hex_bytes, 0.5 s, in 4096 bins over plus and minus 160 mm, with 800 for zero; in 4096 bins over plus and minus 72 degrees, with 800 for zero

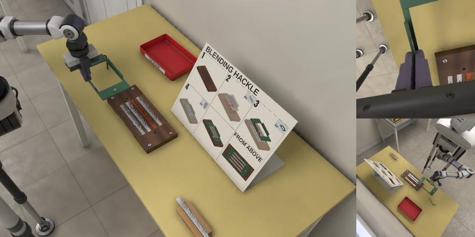R -339 896 926, 0 100 0, 82 0 57, 3. Base. Camera 1008, 0 78 63, 100 0 0

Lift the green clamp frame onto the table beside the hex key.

C956F8937800800800FFF800800800
